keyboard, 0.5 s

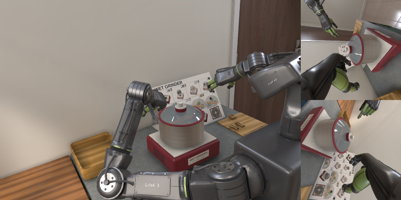R 292 429 1063, -1 69 72, -100 1 -3, 70, tips 15 4 124, 24 89 125, 6 89 125, -10 40 66, -21 39 60. L -30 447 900, -35 74 58, -86 0 -51, 41, tips 15 -9 124, 15 -85 125, 6 -43 74, -10 -41 66, -21 -39 60. Base. Camera 748, -3 40 92, 100 8 0

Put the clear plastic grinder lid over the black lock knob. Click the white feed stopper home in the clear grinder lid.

R> a1 s1 L> x1
